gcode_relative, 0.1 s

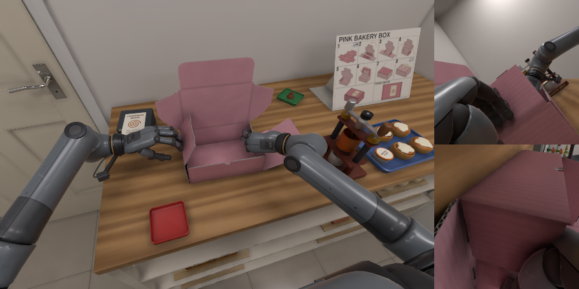R 572 -280 908, 86 -13 -49, 16 99 1, 0, tips 10 39 122, 24 52 124, 6 52 125, -13 52 121. L 550 -7 954, -1 -70 -72, 1 72 -70, 41, tips 16 -18 124, 26 -75 124, 6 -77 124, -15 -76 121. Base. Head -17 47. Camera 125 -21 1420, 65 -20 -73, -29 -96 0

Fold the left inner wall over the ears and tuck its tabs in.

T2 G91 G1 X-1.0 Y-11.4 Z-1.1 A3.3 B0.0 C-0.1 S41.5
